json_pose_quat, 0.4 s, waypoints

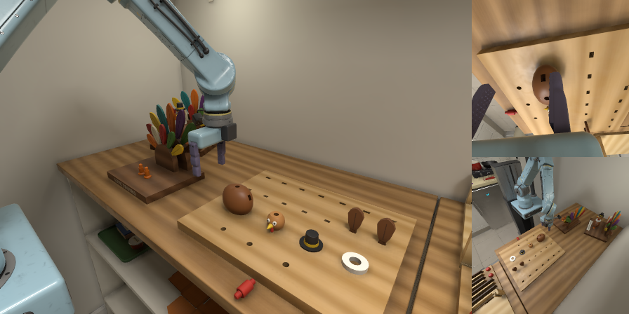R 544 -70 123, 0 0 -100, 100 5 0, 71. Base. Camera 145 -482 363, 69 62 -38, 66 -75 -1
{"arm": {"position": [0.544, -0.070, 0.123], "rotation": [0.003, 0.689, 0.725, 0.000], "gripper": 0.071}, "base": [0.000, 0.000, 0.000]}

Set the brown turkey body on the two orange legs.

{"arm": {"position": [0.559, -0.139, 0.111], "rotation": [0.002, 0.702, 0.712, -0.002], "gripper": 0.070}}
